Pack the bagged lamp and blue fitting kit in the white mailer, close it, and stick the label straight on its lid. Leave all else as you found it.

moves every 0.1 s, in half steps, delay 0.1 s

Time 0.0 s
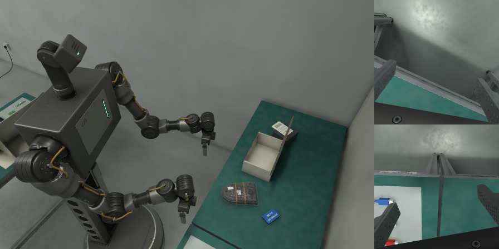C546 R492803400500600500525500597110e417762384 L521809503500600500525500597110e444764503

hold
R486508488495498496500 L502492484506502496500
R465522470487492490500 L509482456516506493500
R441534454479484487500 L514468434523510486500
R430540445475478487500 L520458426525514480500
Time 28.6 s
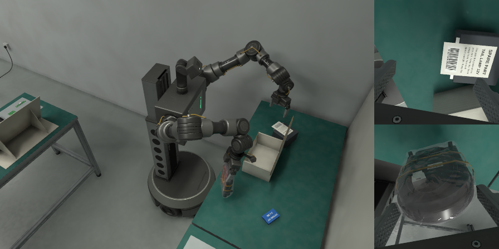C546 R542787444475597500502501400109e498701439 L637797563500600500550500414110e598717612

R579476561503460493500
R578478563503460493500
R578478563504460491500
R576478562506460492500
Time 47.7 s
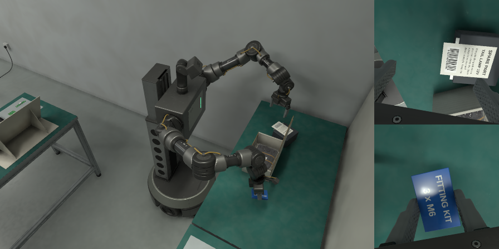C546 R584816430521598496490498400049e512739420 L637797563500600500550500414110e598717612

R471470577503458503500e488456512
R480470580503458503500 L500500500500502500460
R485470585503458503500 L502500501500506500460
R492472583502458501500 L503496499498510499460
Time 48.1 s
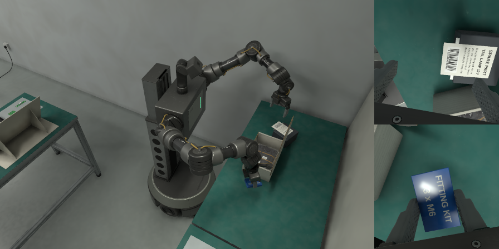C546 R579810445519598503519499402049e509732421 L637797563500600500550500413099e598717612

R501476581502458501500 L505494498496520498460
R513482579503458499500 L506492496494530498469
R526486578503458499500 L509490495493536497500
R536494575503458497500 L509490493493538497500
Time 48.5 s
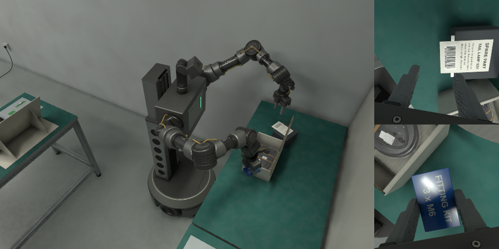C546 R579805461517598509547500412049e513728425 L638796563501600497535497407046e597716613

R545498575503458497500e550492542 L509488493493540497500
R549500574503458497500e552494547 L509488493493540497500e502502510
R552500573504460495500e555498551 L509488495493540497500e502506510
R555502577504460495500 L509490495493540497500
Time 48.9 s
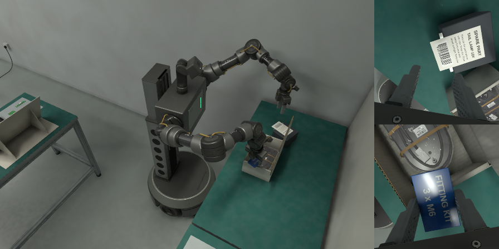C546 R588805475515598516570501429049e522727433 L640794561501600492509492401046e597715614

R560502581504462495500 L507488494493540497500
R563502584503466497500 L507488494493540497500
R555508577502478496500 L507488494493540497500e505506504
R544518561501490498500 L509490495493540497500e506506502
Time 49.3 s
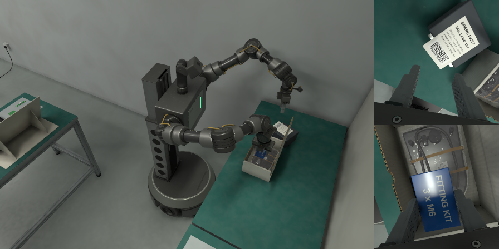C546 R600806491512597522586501448049e534728446 L641791560500599487481487403046e597715616

R530538536 L507490494494540498500e503502499
R518556518 L508488492494540498500e502502496
R510564506501500498500 L506488492493540497500e503506497
R504564502 L508488492493538497500e501504498
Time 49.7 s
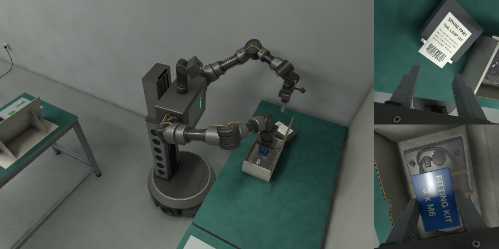C546 R606812498512597522587501450049e542732454 L643790559498599483458484411046e598716615

R502554501 L509488495492538494500
R500540500500500500517 L507488494492540494500
R499522497 L506488496492540492500
L507488494492536492500e503504499
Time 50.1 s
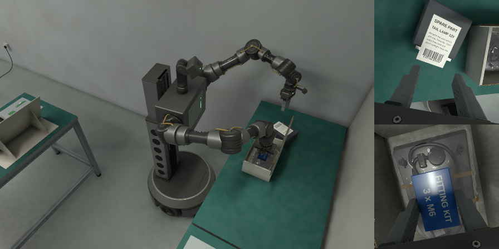C546 R606824499512597523587500450057e545739453 L645787558495597478432481429046e598716615

R500500500 L505494498495524496500e504508500
L503498499
hold
hold
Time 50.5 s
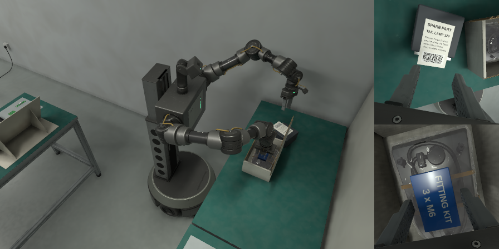C546 R606824498512597523587500450066e545740453 L646786557495597476422481440046e598717615

hold
R500500500
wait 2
R499488502 L503496497496514494500
R499472502 L506490496493528491500e504506506
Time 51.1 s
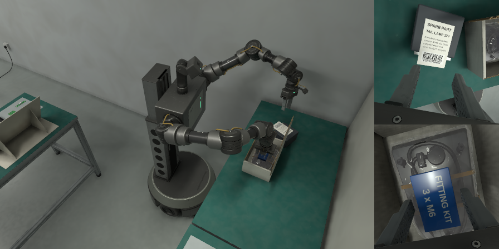C546 R606824498512597523587500450066e545740453 L646786557495597476423481440046e598717615

R500444506 L507488494491538490500
R498424506501500498493 L507488494491538490500
R492410494 L509488495490538487500
R480412475502498496500 L509488495490538487500
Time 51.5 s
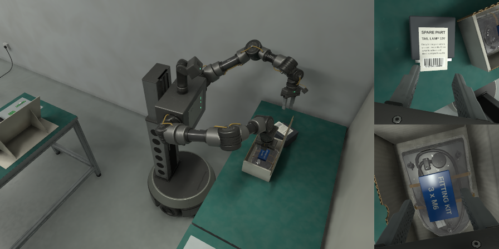C546 R606813499513596523587500450061e543734454 L647784556495596472409484462046e598717616

R470420453502496494493 L507488494491538490500e504506502
R461428436505496493500 L508488492491538490500
R456434428507496494494 L508488490491538490500
R457434426507496494500 L508490492490538487500
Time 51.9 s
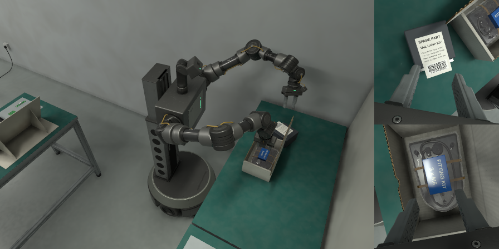C546 R600797490517595525588498452046e533725446 L649782555494594467401490488046e598718616

R462434424506496492500 L507488494490538487500
R471436419506496492500 L508488497490538487500
R487444412506494492500 L509488495491538490500e502504490
R502454406507494494500 L508488492491538490500e505508489
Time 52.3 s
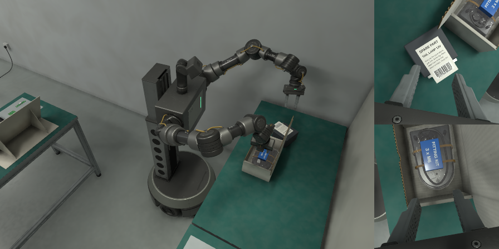C546 R593784474521593530589494454046e519720435 L650779554493592462401499515046e598717616

R519464408505496493500 L507490494491536490500e502504490
R526472416505498493500 L506490496491534490500e499498493
R523480438502498494500 L505492498494526493500
R517488459502498496500 L503494499495516496500
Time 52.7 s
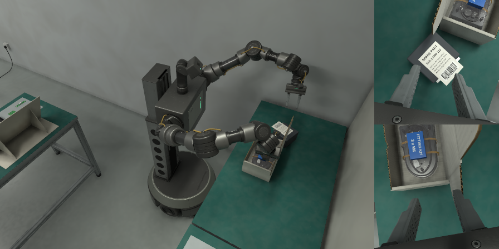C546 R596777457525591534590492457046e514719432 L652777553489591459408507538046e598717614

R509496482
R503498493 L500500500498502499500
hold
hold
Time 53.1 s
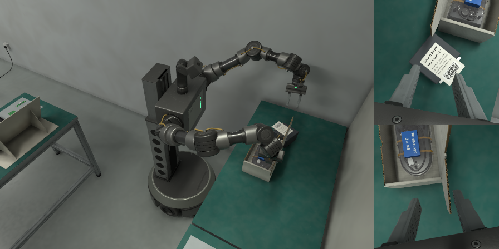C546 R598776453525590535590491457046e515719434 L652777553489590458410508543046e598717614

hold
B497500495
B490500483
B484500471
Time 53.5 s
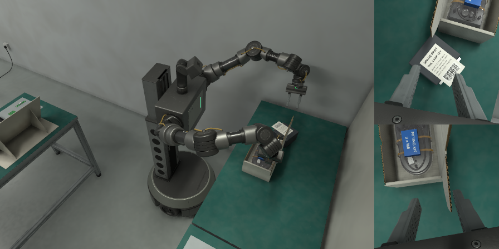C546 R597777452525590534590491456046e514718433 L652777551488590458410508544046e598717613

L493494497 B483501469
R494498498 B489500480
L502502501
hold
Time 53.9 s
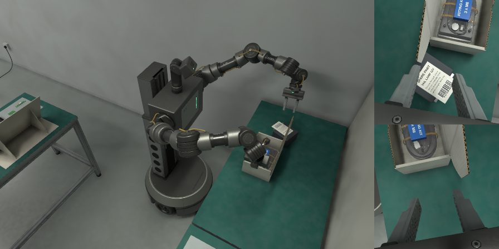C546 R581776446529590533586491450046e498718433 L643776540486590459414509550046e596717606

hold
R499498502
hold
hold
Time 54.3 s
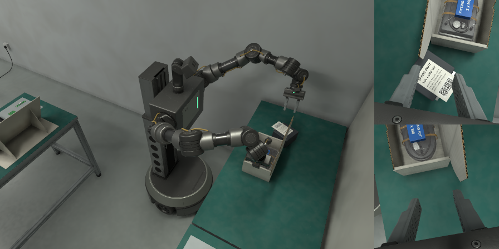C546 R583776447528590533586491450046e499719434 L645777542485590459414508550046e596717607

hold
hold
hold
hold
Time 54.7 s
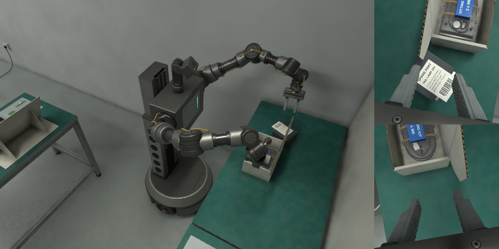C546 R583776447528590533586491450046e499718434 L645777542485590459414508550046e596717607

R510502496 L507502488
R527504492 L518510477
R548510483 L521526465
R560518481 L516542461501500498500
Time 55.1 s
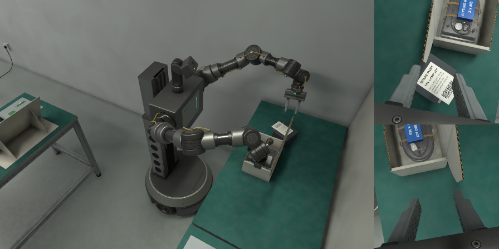C546 R585777446528590533586491450046e502719435 L646777539485590459414509550046e596719603

R555532492 L502562460
R541546506 L489572465
R527560518 L485564472
R521566524 L489544480500500500493
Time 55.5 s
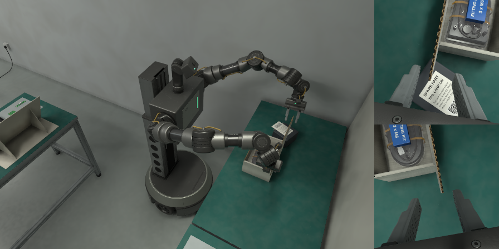C546 R596784445528590533587492451046e512723441 L646790531486590460414509550046e599725599

R514558523 L494522489
R508542516 L497508497
R505520509 L499500502498500499493
hold
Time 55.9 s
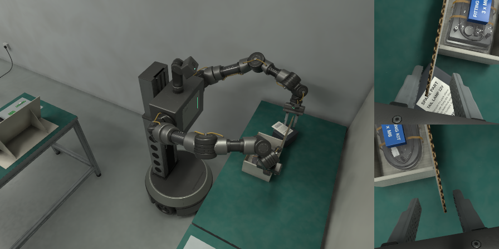C546 R599794448528590533586491450046e515729439 L646795529486590460414509550034e601728599

L499498502500500500493
R498500499500500500493 L500500500
R498500499 L501500498500500500493
L500500500
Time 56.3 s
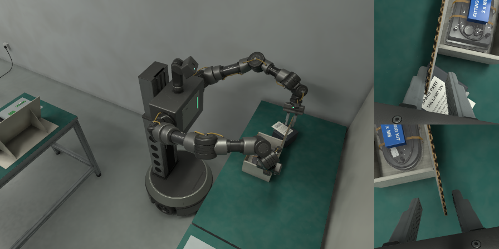C546 R599795448528590533586491450039e515730439 L646795529486590460414509550021e601728599

R499498502500500500493 L499500502500500500493
hold
R500500500500500500493 L500500500500500500495
hold
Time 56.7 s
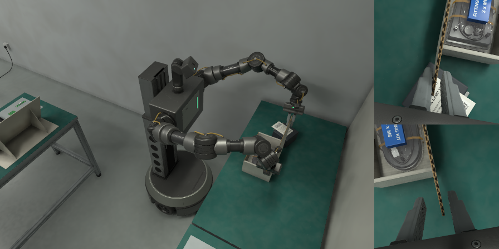C546 R599795449528590533586491450026e515730438 L646795529486590459414509550007e601728599

R500500500500500500493 L498498499500500500497
hold
R499498502500500500493
hold
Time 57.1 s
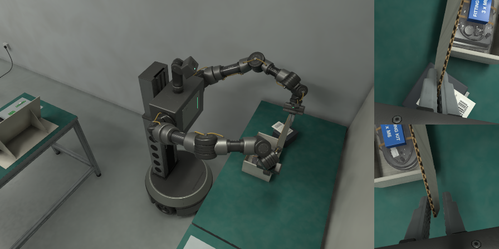C546 R599795449528590533586491450018e515730438 L646795529486590459414509550002e601728599

R500500500500500500496 L500498500500500500497
hold
R498500499500500500497
hold
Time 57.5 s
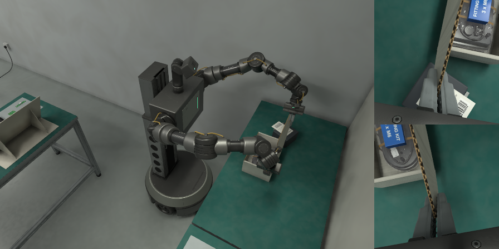C546 R599795449528590533586491450003e515730439 L646795529486590460414508550002e601728599

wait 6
L499498502
hold
hold
R497500501501506498500 L497498503500494500500
R494500504501512498500 L492498503500488500500
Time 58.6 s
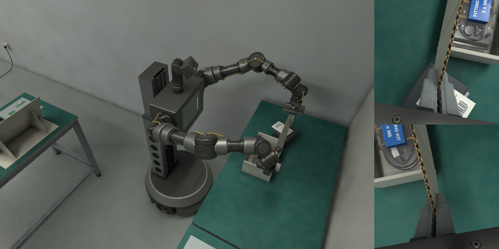C546 R599795449528590533586492450002e515730439 L646795529486590459414509550002e601728599

R488500508501522498500 L487498505497478501500
R485500511503530497500 L482500508497470501500
R483500515503538497500 L477498508497462503500
R482500518505540498500 L474498506497460503500
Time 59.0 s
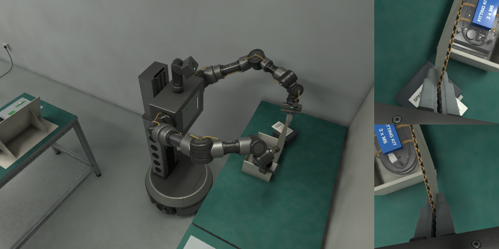C546 R597795450533590529579491439002e510731434 L644795530492590457408509537002e602728607

R483500519505542498500 L472500504495460502500
R485502520505542498500 L473500502495460502500
R486502522503542497500 L473500502494458504500
R486500522503540497500 L474500500494460504500
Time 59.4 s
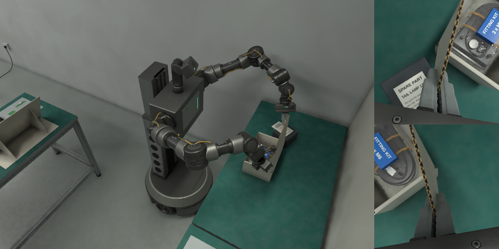C546 R594795454542589519555492417002e504733428 L638795532505589455401509506002e603729617

R488500523503540497500 L473500497495460502500
R490502524505542498500 L474500496497460503500
R492502525505542498500 L473500493497458503500
R494502526503540497500 L473502491495460502500
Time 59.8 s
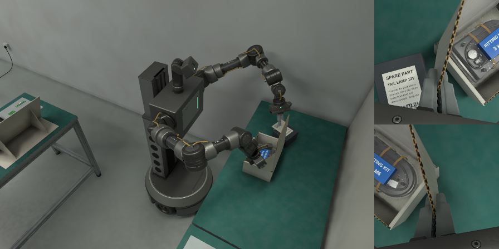C546 R591796458548587508529493405002e502733427 L633795531517588455403507478002e603730622

R494502526503540497500 L473502491495460502500
R496502526503542497500 L474502489495460502500
R498502525503542497500 L475502487495460502500
R500502526502540496500 L476502486496460500500
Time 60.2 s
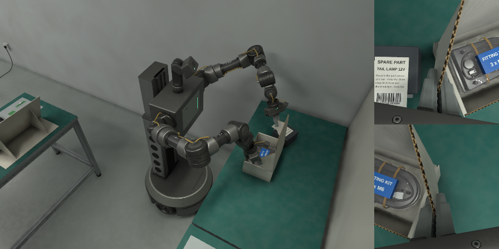C546 R590796463550586496501495400002e506732430 L628796530529587459413505451002e603729619

R500502526502540496500e533474542 L476502484494460500500
R502502527502540494500e532462552 L478502485494460500500
R502504527502540494500e532458559 L479502483494460500500
R505504526503540493500e532458565 L479504483492462499500
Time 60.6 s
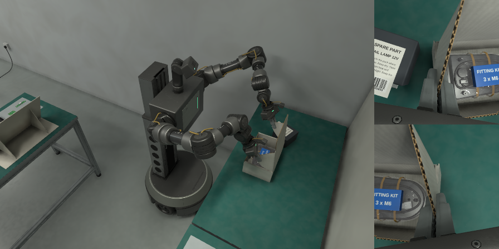C546 R591797468550585483473497404002e512727438 L624796527540585465431503428002e602726611

R505508526502540490500e533462568 L479506483491462496500
R503510525499538487500e533464572 L478508485488464493500e479476441
R496516520493528480500e529478560 L480516492485474483500e477474451
R488524514485514472500e528492548 L480524501482486475500e484486461
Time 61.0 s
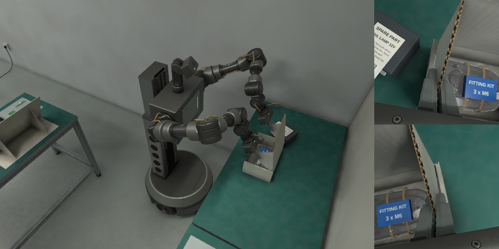C546 R592798473551581470449501414002e518719451 L621798524551581471452500412002e599723600

R483530510481504468500e529492555 L480530507481496468500e487498462
R484534508479500467500e536494569 L483534510481502466500e483496447
R484534507478498469500e546500588 L486536512484504465500e477500430
R485532505479496472500e552508604 L488534512485504468500e469504412
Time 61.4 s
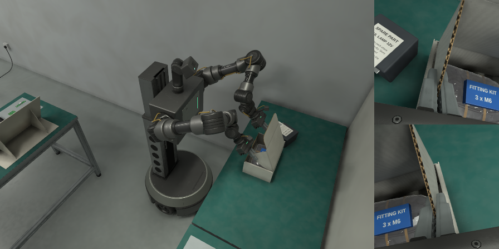C546 R589803475565565461446503416002e524717462 L618803524567565464454498411002e595721592

R490524504483496478500e546514593 L490526509488504476500e466506415
R493514501488498486500e534516568 L493516506493502484500e468502431
R497506501494500493500e518512535 L497508503497500492500e481502462
Le493500486
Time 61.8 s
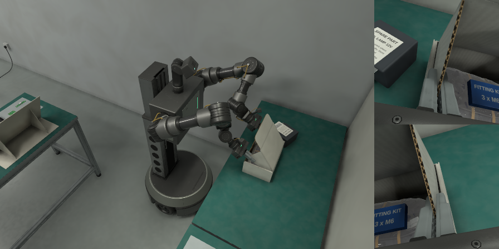C546 R587808476576549456449502414002e533720479 L616808526576549457452499413002e589722576

hold
hold
L499502502500500500516
hold
hold
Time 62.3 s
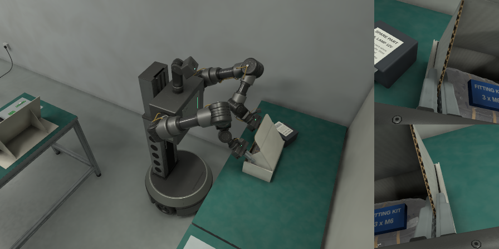C546 R587809476576548456449502414002e534720480 L616808526577548457452499412002e588722574

L500500500
L497498501
L488492504e476478484
L476484510501498503500e456460475
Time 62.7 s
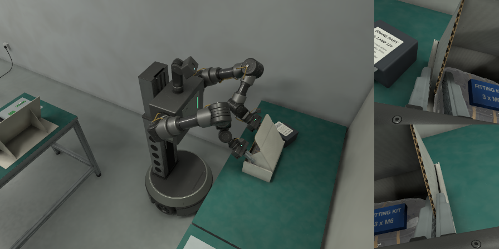C546 R587809476575549456449501414002e533720479 L616808526577548457452499412018e588722574

L469478513505498509500e463450500
L466476519509500515500e485452537
L471478523513500521500e507458572
L477480525512500524540e525472592
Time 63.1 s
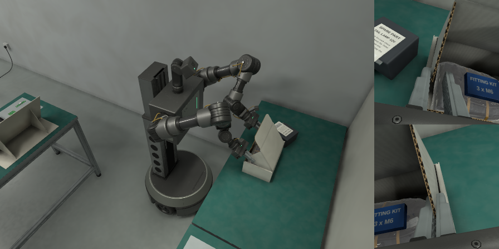C546 R587809476575549456449501414002e533720480 L610805529574553459452499412018e582713574

L499480528505496526540
L522482535495488524540
L543482544487480525540
L550478547485476526527
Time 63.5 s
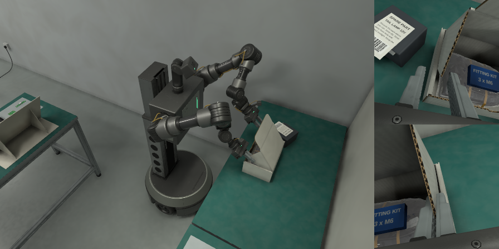C546 R587809476575549456449501414002e533720479 L609801533567565463454497411032e588710593

L550464542484472528500
L540452534485472526500
L528438520485472526500
L520430510485470526500e477474545
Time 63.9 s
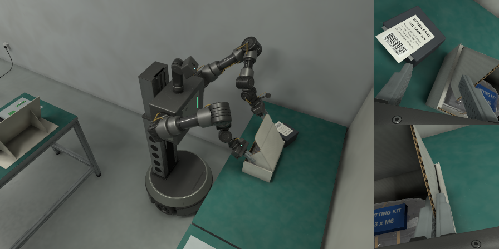C546 R587809476575549456449502414002e533720479 L619794542559574468475479406066e592711614

L515426495486470524500
L511424483487468525500
L510430470488468523500
L510436461488468523500
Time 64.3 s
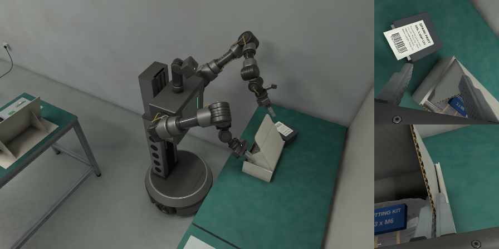C546 R587809476575549456449501414002e533720480 L622782543553580471496468405066e587706620

L505442450489468521500
L501448444491466522500
L494460437491466522500
L486472434491466522500
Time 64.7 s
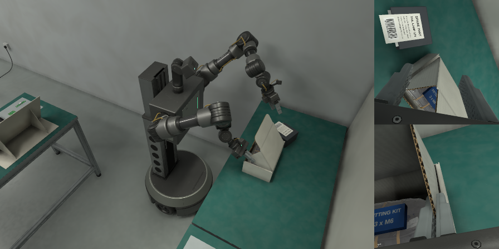C546 R587809476575549456449501414002e533720480 L623769533545586476526462411066e584702610

L475486429493466521500e475496408
L470494427494464519500e469498403
L464500425495464517500e461498401
L462502424494464519500e458504403
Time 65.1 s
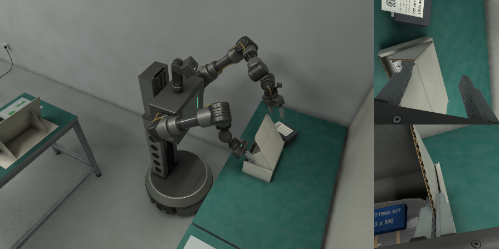C546 R587809476575549456449501414002e533720480 L620765521537591481548463420066e579701592

L462502424494464519500e456512402
L462502424494464519500e454516403
L463504428495466517500e454522407
L465506438496470516500e460526419
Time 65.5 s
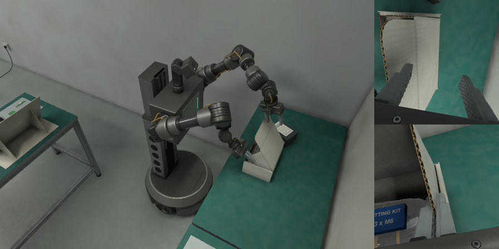C546 R587809476575549456449501414002e533720480 L612765504528595486573470439066e570703573

L464514461498480514500
L462522487500488511500
L460540512502496510500e515496517
L459558522504498510500e527498529
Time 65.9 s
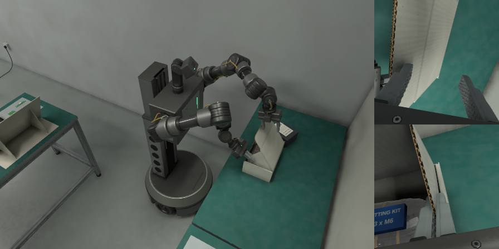C546 R587809476575549456449501414002e533720480 L604768496520597489585477452066e565707562

L466574520504500510500
L480582511505500509500
L501580498506502511500
R500498500 L514574493508502512500
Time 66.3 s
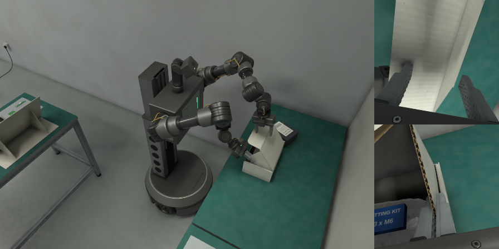C546 R587809476576548456449501414002e534721481 L599778499515598491586483453066e571709566

L519556491508500512500
L516536493506500511500
L510518496
hold
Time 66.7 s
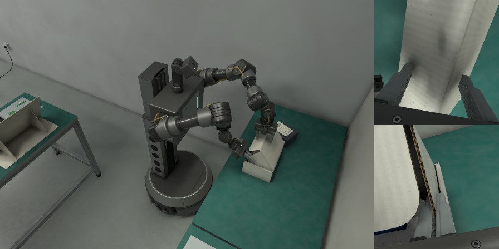C546 R587809476576548456449501414002e534721480 L601790498507600496587492452066e574717560

hold
L502504501
hold
R500498500500500500516
hold
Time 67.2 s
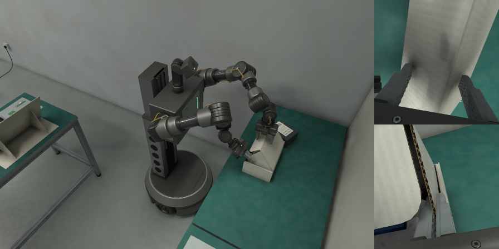C546 R587809476576549456449501414002e534720480 L601792497505600497587495452067e573718559

hold
hold
hold
hold
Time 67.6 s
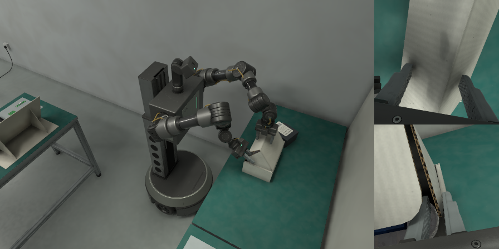C546 R587808476576549456449502414018e533720480 L601792497505600497587495452067e574718559

R495496502e498492514
R484490507e494480526
R475482509502498505500e480468511
R469480511506498511500
R468478510509498519500
